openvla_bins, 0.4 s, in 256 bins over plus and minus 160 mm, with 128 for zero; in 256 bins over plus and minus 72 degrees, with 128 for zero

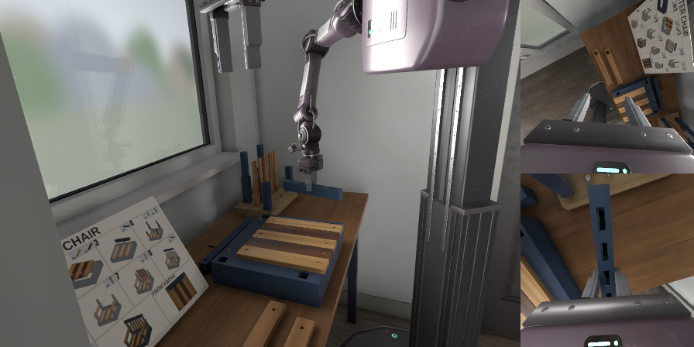R 201 52 1201, 7 96 29, 63 -27 73, 26. L -32 -158 435, 7 95 29, -59 -19 79, 63. Base. Camera 546, -7 -96 -29

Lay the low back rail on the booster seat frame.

92 141 84 130 154 136 1 128 128 128 128 128 128 147 128 128 128
